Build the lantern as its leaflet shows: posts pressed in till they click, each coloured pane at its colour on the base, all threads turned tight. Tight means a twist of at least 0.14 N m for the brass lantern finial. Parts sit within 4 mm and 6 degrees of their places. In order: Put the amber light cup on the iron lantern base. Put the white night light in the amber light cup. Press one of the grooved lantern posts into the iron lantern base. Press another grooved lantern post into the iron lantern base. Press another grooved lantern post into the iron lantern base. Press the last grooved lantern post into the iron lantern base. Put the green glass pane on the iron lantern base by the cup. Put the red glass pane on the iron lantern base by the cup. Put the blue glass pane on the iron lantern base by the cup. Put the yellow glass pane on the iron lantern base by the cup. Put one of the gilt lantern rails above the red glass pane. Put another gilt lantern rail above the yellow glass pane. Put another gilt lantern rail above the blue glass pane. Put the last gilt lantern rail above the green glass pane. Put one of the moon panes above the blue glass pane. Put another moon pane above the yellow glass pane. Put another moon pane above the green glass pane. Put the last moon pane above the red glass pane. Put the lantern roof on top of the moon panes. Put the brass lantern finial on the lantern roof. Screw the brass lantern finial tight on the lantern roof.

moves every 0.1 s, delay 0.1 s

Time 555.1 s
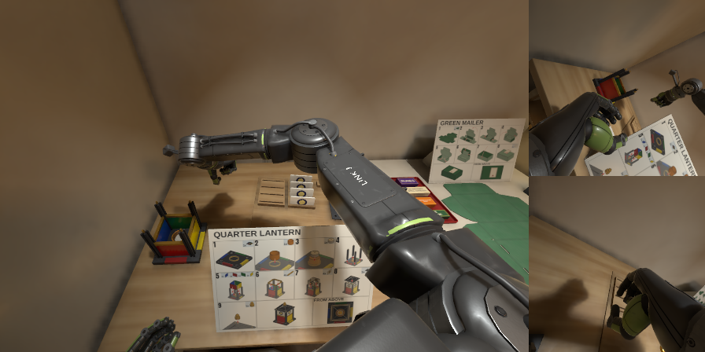C542 R467623380508600502531496595008t518531606i518564608m507543574r490540566l478539559e529559334 L452636274563491577573474437026t515473624i521433625m504433626r488432622l473430609e461614153

hold
Rt500497505i500503505m499500504
Rt500486514i498517515m499505522
Rt501471518i502531517m498528544
Rt500464512i505535510m499552545
Ri506522502m500552528
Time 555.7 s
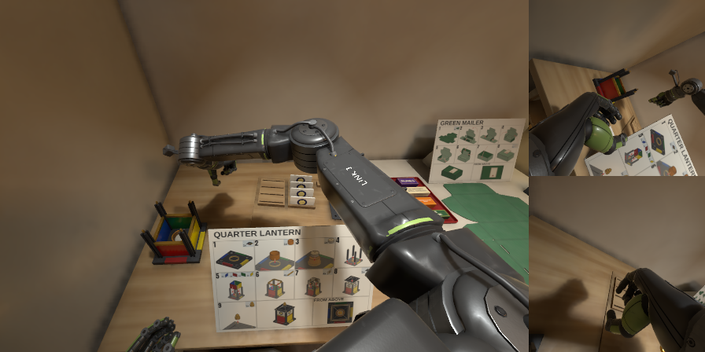C542 R467623380508600502531496595032t518517620i516581623m505548597r490540566l478539559e529559334 L452636274563491577573474437026t515473624i521433625m504433626r488432622l473430609e461614153

Rt497485499i505508499m503539508
Rt497493498i503504499m502519500
Rt498496499
hold
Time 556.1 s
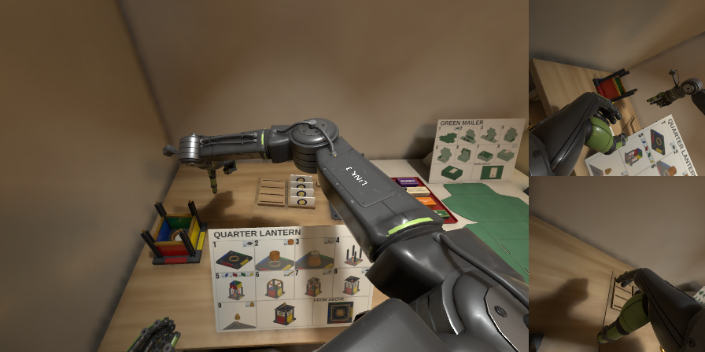C542 R467623380508600502531496595096t516490623i523603625m506604626r490540566l478539559e529559334 L452636274563491577573474437026t515473624i521433625m504433626r488432622l473430609e461614153

hold
hold
R509501500500499500500t500509501i500487501m500490500
R519503501t500512501i500485501m500488500
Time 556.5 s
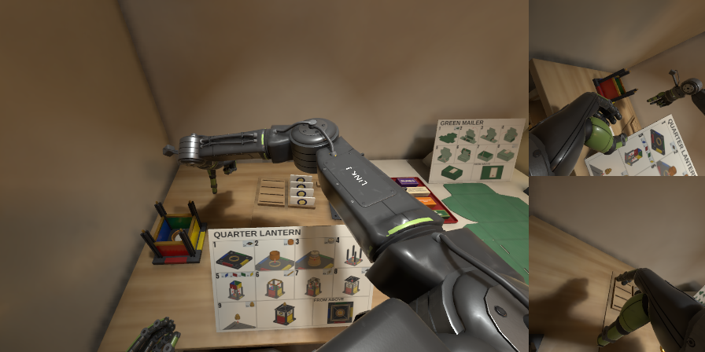C542 R467623380508600502531496595096t515487623i524606624m506606625r490540566l478539559e529559334 L452636274563491577573474437026t515473624i521433625m504433626r488432622l473430609e461614153

R529506503500498501500t500514501i500487500m500488500
R537509504500497502500t500513500i500489500m500488500
R545511504499496502500t500513500i500488500m500488500e547500505
R549512504499496501500t500513500i500487500m500488500e549498502
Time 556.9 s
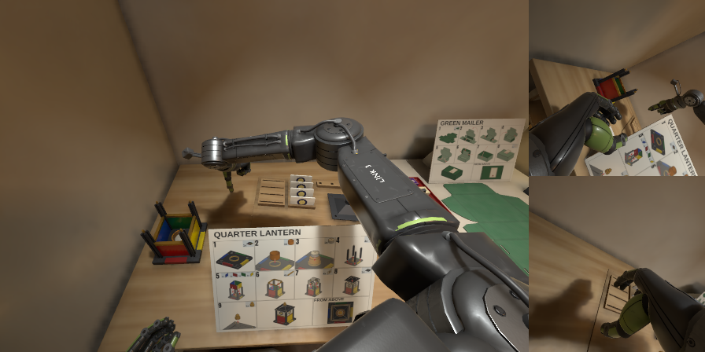C542 R479626381506600502528496596073t515502624i524589625m506592625r490540566l478539559e542560336 L452636274563491577573474437026t515473624i521433625m504433626r488432622l473430609e461614153

R552512505499496501500t500512500i500488500m500488500
R552512505499496501500t500511500i500488500m500488500
R552512505500496502500t500509500i500488500m500488500
R552513505500495502500t500509500i500495500m500488500e548502488
